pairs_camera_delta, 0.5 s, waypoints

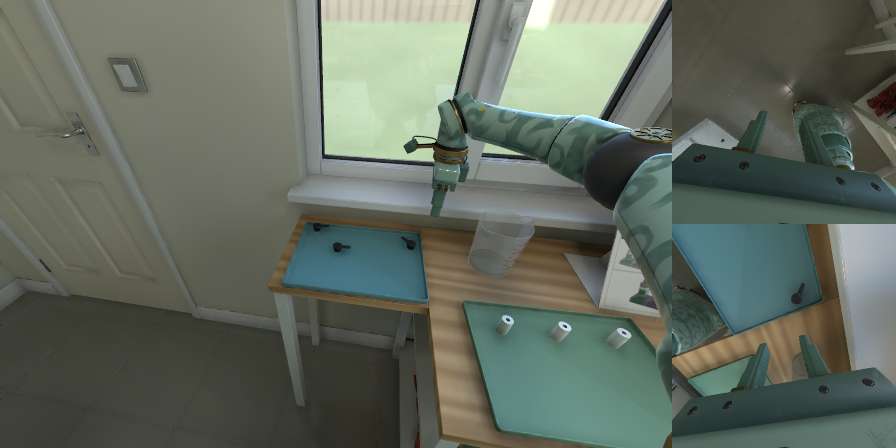R 242 -44 671, 0 80 60, 30 -58 76, 42. L -496 240 225, -1 80 61, 91 -24 32, 46. Base. Head -24 37. Camera 553, 0 -80 -60

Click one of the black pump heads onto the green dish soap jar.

R: position x=+0 y=+0 z=+0 rotation rx=+0.1 ry=+0.0 rz=+0.0 | L: position x=+0 y=+0 z=+0 | base forward=+35 left=+63 turn_left=+8.6 | head pan=+0.1 tilt=+0.0
